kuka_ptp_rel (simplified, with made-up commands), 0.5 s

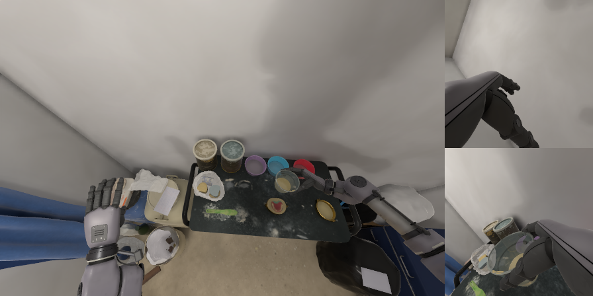R joints -20 65 100 136 -40 -17, 396 -349 194, -3 88 -47, 100 4 0, 88, tips 19 2 127, 26 107 122, 5 102 127, -15 94 122, -38 93 107. L joints -32 12 139 -35 -14 29, 406 290 365, 86 16 -48, -51 20 -84, 96, tips 15 12 123, 26 -105 124, 5 -106 125, -16 -106 122, -40 -102 103. Torso joints 553. Base. Head -10 58. Camera 228 -12 852, 52 -9 -85, -17 -99 0

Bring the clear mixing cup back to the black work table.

R: PTP_REL {A1 -0.01, A2 0.06, A3 -0.05, A4 0.10, A5 -0.02, A6 -0.07}
R: GRIP(73.3)
L: PTP_REL {A1 -0.04, A2 0.22, A3 -0.22, A4 -1.13, A5 0.14, A6 1.32}
SET_base({forward 66.0, left -49.8, turn_left -5.68})
